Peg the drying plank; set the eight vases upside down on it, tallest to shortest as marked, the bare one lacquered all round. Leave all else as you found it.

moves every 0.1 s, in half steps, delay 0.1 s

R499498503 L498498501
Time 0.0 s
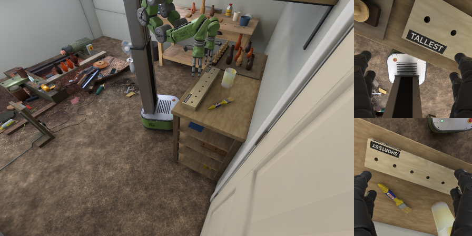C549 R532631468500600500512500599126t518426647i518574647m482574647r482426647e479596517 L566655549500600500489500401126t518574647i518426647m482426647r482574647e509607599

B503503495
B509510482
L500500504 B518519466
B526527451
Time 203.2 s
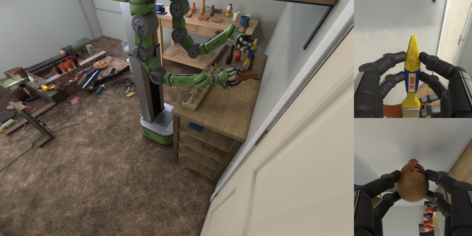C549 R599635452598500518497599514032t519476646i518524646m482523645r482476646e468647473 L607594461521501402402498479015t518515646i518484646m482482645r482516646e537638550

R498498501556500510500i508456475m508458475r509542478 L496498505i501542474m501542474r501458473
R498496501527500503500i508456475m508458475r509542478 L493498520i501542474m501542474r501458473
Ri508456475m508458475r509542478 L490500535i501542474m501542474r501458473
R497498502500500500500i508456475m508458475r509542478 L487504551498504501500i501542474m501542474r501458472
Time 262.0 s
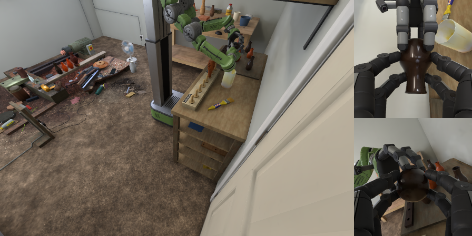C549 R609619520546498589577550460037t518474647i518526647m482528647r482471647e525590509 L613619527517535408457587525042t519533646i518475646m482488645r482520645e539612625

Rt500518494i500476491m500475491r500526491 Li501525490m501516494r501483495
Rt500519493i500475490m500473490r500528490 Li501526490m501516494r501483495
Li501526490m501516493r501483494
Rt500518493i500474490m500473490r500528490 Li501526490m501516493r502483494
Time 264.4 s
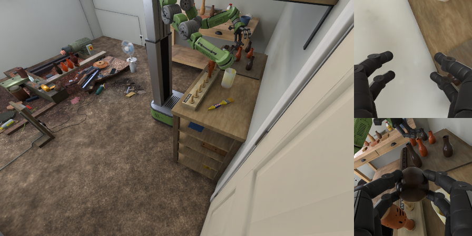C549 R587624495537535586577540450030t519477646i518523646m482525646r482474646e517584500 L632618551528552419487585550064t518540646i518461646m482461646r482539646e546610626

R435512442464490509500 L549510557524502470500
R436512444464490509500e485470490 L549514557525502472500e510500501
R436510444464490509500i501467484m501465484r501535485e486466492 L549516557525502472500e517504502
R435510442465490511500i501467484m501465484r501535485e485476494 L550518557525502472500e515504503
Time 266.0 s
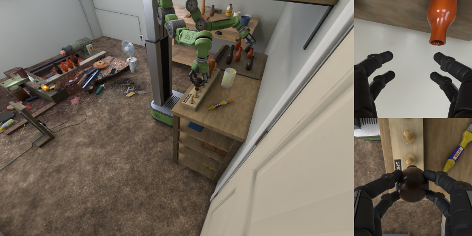C549 R532638441503599512586503450030t519477646i518523646m482525646r482474646e499585503 L678644601572554457543513589063t518540646i518461646m482461646r482539646e555613631

R474506478484496504500i502467484m502465484r502535484 L519526521508500486500
R487504489i502467484m502465484r502535484 L509514511505500493500
R495502498i502467484m502465484r502535484
Rt498522491i502467484m502465484r502535484
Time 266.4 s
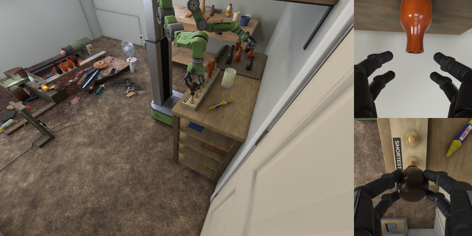C549 R526640435500600501588500452030t519477646i518523646m482525646r482474646e497589505 L683650607577550461545501589063t518540646i518461646m482461646r482539646e557613632

Ri502467484m502465484r502535484
Ri502467484m502465484r502535485
Ri502467484m502465485r502535485
Ri502467484m502465485r502535485
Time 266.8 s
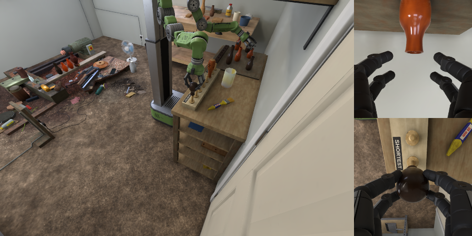C549 R526640435500600500588500452030t519477646i518523646m482525646r482474646e497589505 L683650607578550461544500590063t518540646i518461646m482461646r482539646e557613631

Ri502467484m502465485r502535485 L499498498
Ri502467484m502465485r502535485
Ri502467484m502465485r502535485
Ri502467484m502465485r502535485
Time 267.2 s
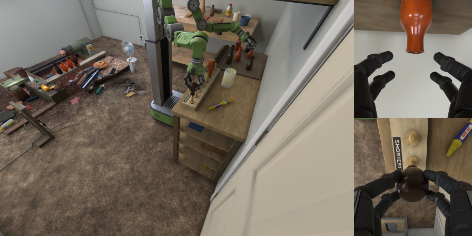C549 R526640435500600500588500452030t519477646i518523646m482525646r482474646e497589505 L683650606578550461544500590063t518540646i518461646m482461646r482539646e557613631

Ri502467484m502465485r502535485
R499502503497498499500i502467484m503465485r503535485 L499504503
R499508507495498496500i503467484m503465485r503535485 L499514503
R499518510497500495500i503467484m503465485r503535485 L499526503502498499500
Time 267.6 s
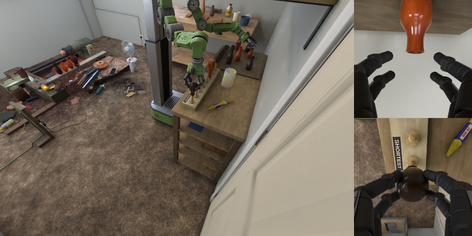C549 R526640435500600500588500452030t519477646i518523646m482525646r482474646e497590505 L683650606578550461544500590063t518540646i518461646m482461646r482539646e557613631

R498528505i503467484m503465484r503535484 L498538504
R497538502i503467484m503465484r503535484 L498548504
R498542501i503467484m503465485r503535485 L499548503
R498540501i503467484m503465485r503535485 L501542502t500495500i500505500m500505500r500495500
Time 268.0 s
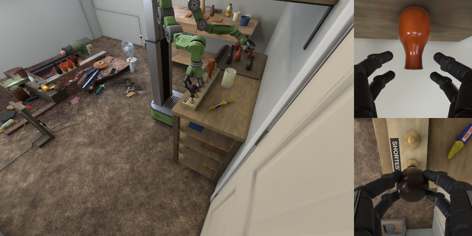C549 R526646436502600499588497452030t519477646i518523646m482525646r482474646e495593507 L683659607578550462544500590063t518540646i518461646m482461646r482539646e558613631

R499532503i503467484m503465485r503535485 L498534501
R499522503t499513496i502480493m502480493r502521493 L497528502t500495500i500505500m500505500
R498516501t500501500i500498500m500498500r500502500 L498520501t500496500i500505500m500505500r500495500
R498512501t500499500i500501500m500501500r500499500 L498514501t500496500i500505500m500505500
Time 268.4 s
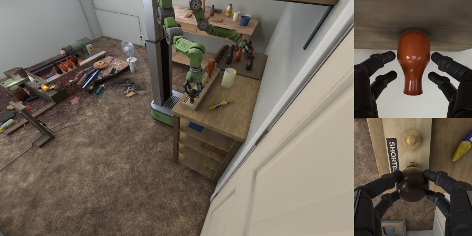C549 R526654436502600499588497452030t519477646i518523646m482525646r482474646e495596508 L683667607578550462544499590054t518535646i518465646m482465646r482534646e560613631

Rt500499500i500501500m500501500r500499500 Lt500496500i500505500m500505500r500496500
Rt500499500i500501500m500501500r500499500 L498500501t500496500i500505500m500505500r500496500
Rt500498500i500502500m500502500r500499500 Lt500501500i500499500m500505500r500496500
Rt499491500i500509500m500508500r500493500 Li500499500m500505500r500496500
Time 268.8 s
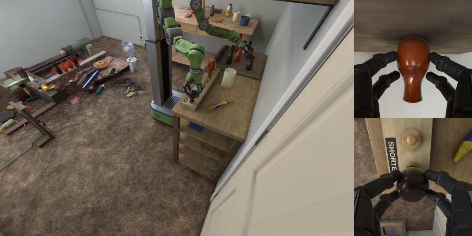C549 R526655436502600498588497452035t519474646i518526646m482528646r482471646e495596508 L683669607578550462544500590047t518532646i518469647m482471647r482530646e561613631

Rt499487500i500514500m500512500r500488500 Lm500505500r500496501
Rt499490500i500511500m500508500r500491500 Lm500505500r500496501
Rt500496500i500505500r500497500 Lm500505500r500496500
Lm500499500r500494500
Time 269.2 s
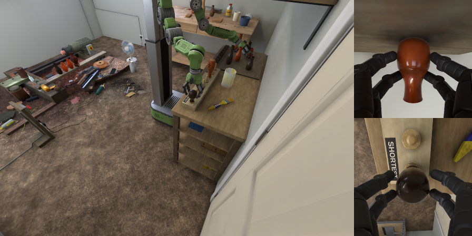C549 R526656436502600498588497452058t518463646i518537647m482537647r482462646e495597508 L683669607578550462544500590049t518533646i518468647m482476647r482526647e561613631

Lt500492498i500513497m500512496r500488496
Lt500482496i500526492m500525490r500475490
Lt500475492i500537486m500536483r500465483
Li500535486
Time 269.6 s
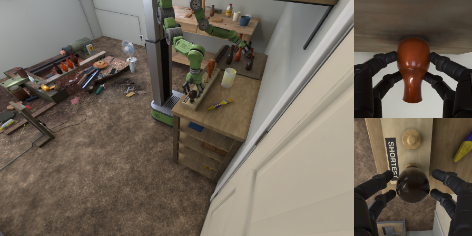C549 R526656436502600498588497452060t518462646i518538647m482538646r482462646e495597508 L683669607578550462544500590044t518531646i518470646m482478646r482523646e561613631

R498500501 Lm500533484
Li500534487
Lm500531485r500468484
hold
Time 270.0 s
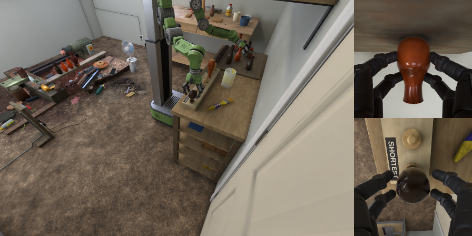C549 R526656436502600498588497452060t518462646i518538647m482538646r482462646e495597508 L683668607578550462544499590043t519530646i518471646m482481645r482521646e561613631

hold
R500482500 L500486500
R501464502t500502500i500497500m500498500r500503500 L497470499498500501500
R502452503502500499500t500506499i500491499m500491499r500509499 L494452494495498503500t499479493i500531488m500524489r500475489
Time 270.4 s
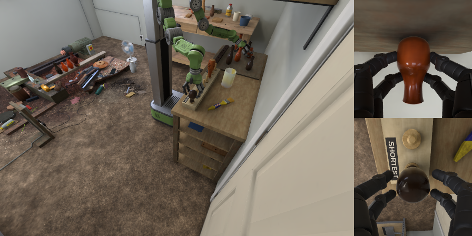C549 R526654435502600498588497452060t518462646i518538647m482538646r482462646e495596508 L683667607578550462544500590043t519530646i518471646m482483645r482519645e560613631

R504446507508502498500t500502500i500498500m500498500r500502500 L484442484491498508500t499483495i500525492m500517493r500482493
R511452512516504496500 L470436467485496513500
R522462518524506493500 L455436449480494518500t499481494i500528490m500521491r500478491
R535468526530508492500 L448438437479494519500t499478493i500532488m500524489r500475489
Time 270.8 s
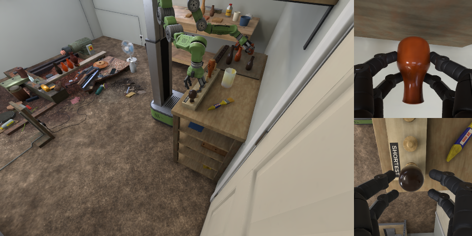C549 R528644437504600504587499451053t518465646i518534646m482534646r482466646e496591505 L680656603576552461541509591043t519530646i518471646m482482645r482519645e555613630

R544468533535510492500 L445442432479494519500t499476492i500535486m500528487r500472487
R549470539536510491500 L442444430479494519500
R551472542536508491500e522454467 L442446430477494520500e485496494
R551472542536508491500 L442448430475496521500m501527487e482498492
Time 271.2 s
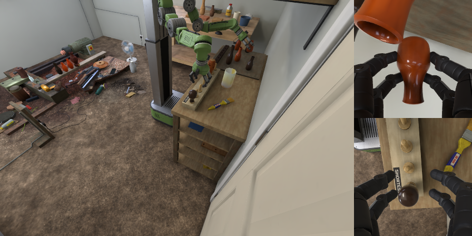C549 R538637444511596528584506445054t518465646i518535647m482535646r482465646e500579498 L667643588570556456534528590043t519530646i518471646m482483645r482519645e548614628

R551472542534510490500 L439448429475496521500e483498494
R551474542534510490500e521468472 L439452429476494523500e486498492
R551472542536510491500e521478472 L440452426476494523500e497496495
R553470541536510491500e522484474 L441452423476494523500e497498495
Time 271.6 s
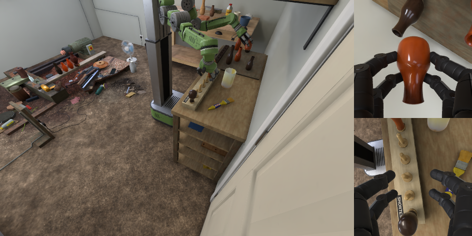C549 R550631454519584550580516443054t518465646i518535647m482535646r482465646e505571492 L654632572563559450523548585043t519530646i518471646m482483645r482519645e543613627

R553470541534510490500e520488479 L442454425473494522500e499496489
R551472542534510490500e520490482 L441456423473494522500e499494489
R551470542535510489500e521494484 L439460424474496524500e500492488
R551468542535508489500e522500485 L439462424473496525500e501492486
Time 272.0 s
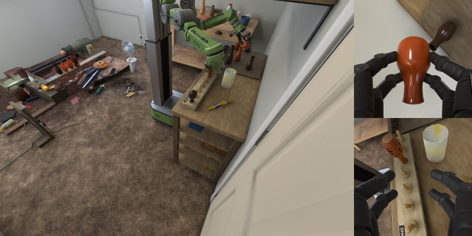C549 R562625463529567569577526442054t518465646i518535647m482535646r482465646e509567488 L641622555557559442509565575043t519530646i518471646m482483645r482519645e541613625

R550468540534508490500e520506491 L438464423473494525500e501494486
R548468540535510492500e518510495 L440466422473492525500i501535486m501526488r501473488e502494483
R548468540536510491500e517514497 L438468423473494525500e500494484
R545468539535510489500e514518501 L434470425473494525500
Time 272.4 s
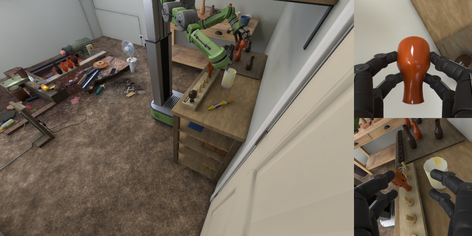C549 R574618472537544582576536446054t518465646i518535647m482535646r482465646e514568485 L628615538550556434491579561043t519530646i518471646m482483645r482519645e541611622

R542468538534510490500e513522507 L433476426473494525500t499475491i501535485m501526488r501473488
R541470539535510492500e510534513 L431480427473494525500e500502491
R539472540535510492500e508544518 L430482429474492524500e491494489
R533480539530508492500e504542523 L437486437476494523500
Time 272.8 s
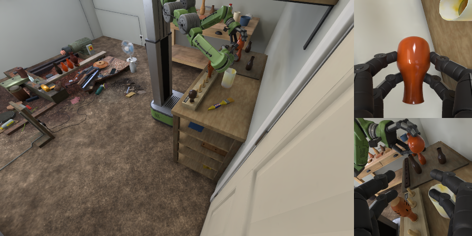C549 R584610480545519587575545451054t518465646i518535647m482535646r482465646e516573487 L613609520543551426473586543043t519530646i518471646m482483645r482519645e540611619

R525486536524508493500e502534524 L443488445477496520500i501535485m501526488r501473488
R521492534513504495500e502526524 L458492459483496514500t499478493i501532488m501523491r501477491
R517494530505502497500 L472494475489498509500t499483495i501525491m501516494r501483494
R509498520 L485498490i501525491m501516494r502483494
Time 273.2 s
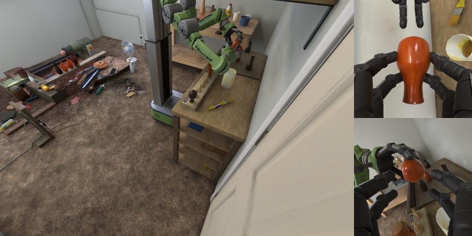C549 R591607487550502587575550456054t518465646i518535647m482535646r482465646e517580493 L601607507540545420459587528043t519530646i518471646m482483645r482519645e538611617

L496498500498500501500i502525491m502517494r502483494
Lt499481494i502527490m502518492r502481493
Lt499479493i502531488m502522490r502477491
L499498503t499482494i502526491m502517493r502483494
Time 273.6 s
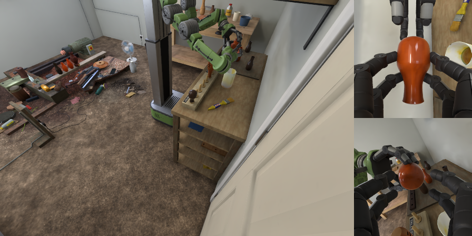C549 R592607489550501586575550456054t518465646i518535647m482535646r482465646e517582494 L599607505540544419457587526043t519530646i518471646m482482645r482519645e538611616

R498498504 Lt499481494i502527490m502518493r502481493
L500498504t499482495i502526491m502516494r502483494
Lt499480493i502529489m502520492r502479492
L500498504t499477492i502532487m502523490r502476490
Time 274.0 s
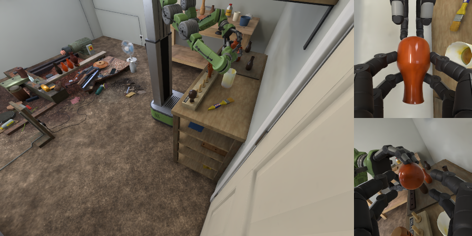C549 R592607489550501586575550456054t518465646i518535647m482535646r482465646e517582494 L600607505540544419457587526043t519530646i518471646m482482645r482519645e538611616

Lt499475491i502535485m502526488r502473488
Li502535485m502526488r502473488
Lt499481494i502527490m502518493r502482493
R500500504502498499500 Lt499482494i502526491m502516494r502484494
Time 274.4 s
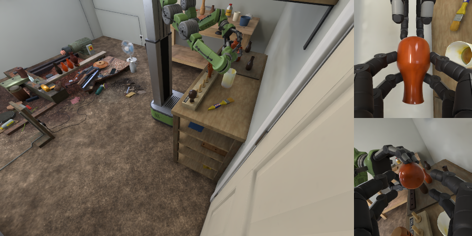C549 R592607489550501586575550456054t518465646i518535647m482535646r482465646e517582494 L600607506540544419457587526043t519530646i518471646m482483645r482519645e538611616

R503500510503496498500 Li502526491m502516494r502484494
R506500515503494498500e517498493 Lt499481494i502527490m502518493r502481493
R510500522502492499500 Lt499478493i502531488m502522491r502478492
R513498527502492499500t500505500i500495500m500495500r500505500 Lt499476491i502534486m502525489r502475489
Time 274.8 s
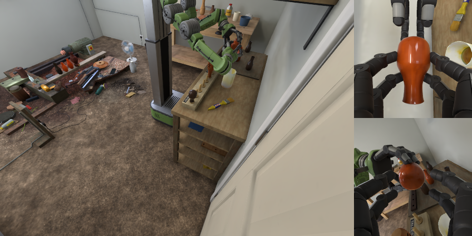C549 R593607490548498588576550459054t518465646i518535647m482535646r482465646e519581493 L600607506540544419457587526043t519530646i518471646m482482645r482519645e538611616

R512498530e510508510 Lt499477492i502532487m502523490r502477490e502496499
R510498529i500495500m500495500r500505500e502516515 Lt499482494i502526491m502516494r502484494
R508498526t500505500i500495500m500495500r500505500e502512515 Li502526491m502516494r502484495
R504498519i500495500m500495500r500505500e502506508 Li502526491m502516494r502484495
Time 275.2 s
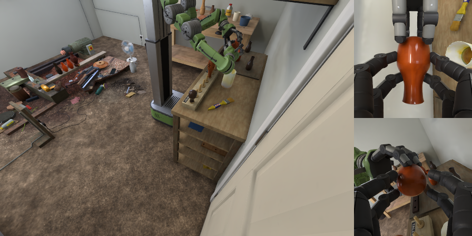C549 R596607496545497590578550463046t518469646i518531647m482531647r482469647e521583496 L600607506540544419457587526043t519530645i518471646m482482645r482519645e538611616

R501498511t500499500i500495500m500495500r500501500e504502502 Li502526491m502516494r502483494
Rt500498500i500495500m500495500r500499500e503500498 Lt499481494i502527490m502518493r502481493
Ri500495500m500495500 Lt499478493i502531488m502521491r502478491
Rt500501500i500499500m500499500r500501500 Lt499482494i502526491m502516494r502483494
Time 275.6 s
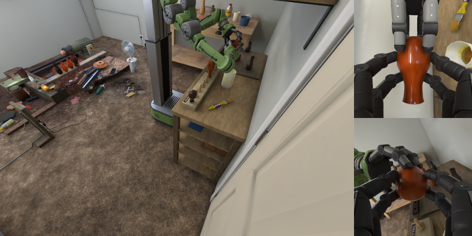C549 R596607498545497589578550463039t518470646i518526647m482526647r482470647e521584497 L600607506540544419457587526043t519530645i518471646m482482645r482519646e538611616

Rt500511498i500487496m500487496r500516496 Li502526491m502516494r502483494
Rt500520494i500474489m500474489r500529490 Li502526491m502516494r502483494
Rt500525490i500465483m500465483r500537484 Li502526491m502516494r503483494
Rt500517494i500474489m500474489r500527490 Li502526491m503516494r503483494
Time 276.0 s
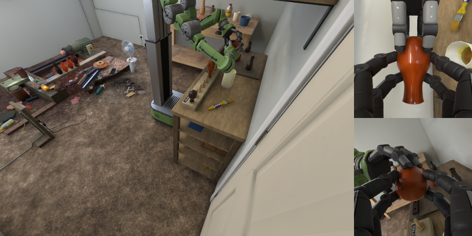C549 R596607498545497589578550463033t519473646i518523646m482523646r482473646e521584497 L600607506540544419457587526043t519530645i518471646m482482645r482519646e538611616

Rt499515495i500477491m500477491r500525491 Li502526491m503516494r503483495
R499498503500500500500 Lt499479493i502529489m503520492r503480492
Lt499477492i502532487m502523490r502476490
Lt499482495i503526491m503516494r503483494
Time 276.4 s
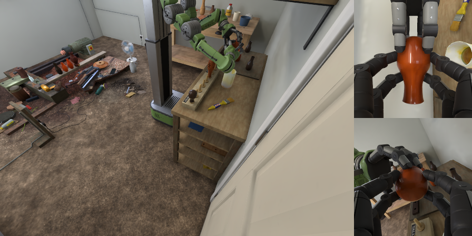C549 R597607498544497590578550463032t519474646i518522646m482522646r482473646e521584497 L600607506540544419457587526043t519530645i518471646m482482646r482519646e538611616

Li503526491m503516494r503484495
Li503526491m503516494r503484495
R498496504 Li503526491m503516494r503483494
Li503526491m503516494r503483494
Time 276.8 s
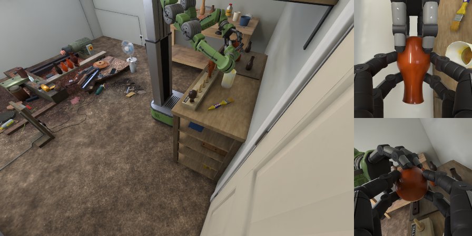C549 R597607498544497590578550463032t519474646i518522646m482523646r482473646e521584497 L600607506540544419457587526043t519530645i518471646m482482646r482520646e538611616

Li503526491m503516494r503483494
Li503526491m503516494r503483494
Li503526491m503516494r503483494
Lt499486496i502520494m502512496r502487496
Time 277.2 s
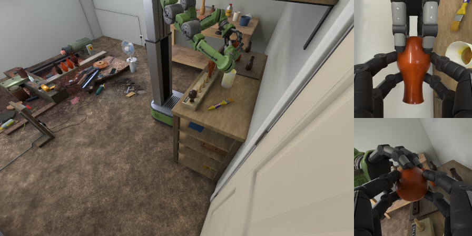C549 R596607498544497590578550463032t519474646i518522646m482523646r482473646e521584497 L600607506540544419457587526043t519530645i518471646m482482646r482519646e538611616

R498496504 L499496503t500495499i501507499m501504499r501496499
R498494504 Lt500501500i500499500m500499500r500501500
L499496503t500501500i500499500m500499500r500501500
Lt500502500i500499500m500498500r500502500
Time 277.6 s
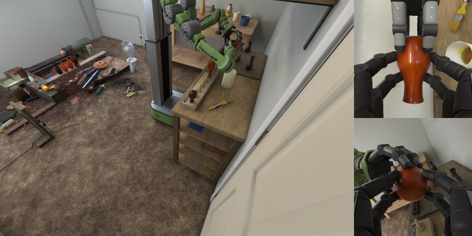C549 R596607498545497589578550463032t519474646i518522646m482523646r482473646e521584498 L600606506540544419457587526046t519532646i518470646m482481646r482520646e538611616

Lt500502500i500499500m500498500r500502500
L500498504t500506500i500495500m500493500r500507500
R493498492 L505498518t500511500i500488500m500481500r500519500
R486498480 L513498532t500502500i500497500m500489500r500510500
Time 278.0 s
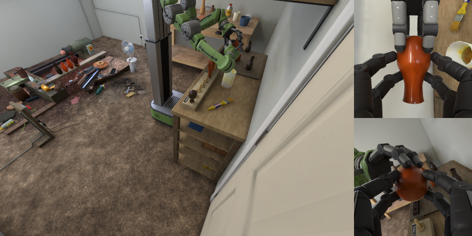C549 R596607498545497589578550463032t519474646i518522646m482523646r482473646e521584498 L600606506540544419457587526052t519535646i518467646m482478646r482524646e538611616

R482498471496498500500 L524500546505498502500t500503501i500496500m500490500r500509500
R479498466491498500500 L536502560514498501500t499499501i500501500
R476502470483496503500t499516495i501475491m501475491r501527491 L550512568523496501500t499499500m500496500
R476506477478494506500t499515495i501477491m501477491r501525491 L560518574531494501500t500497500
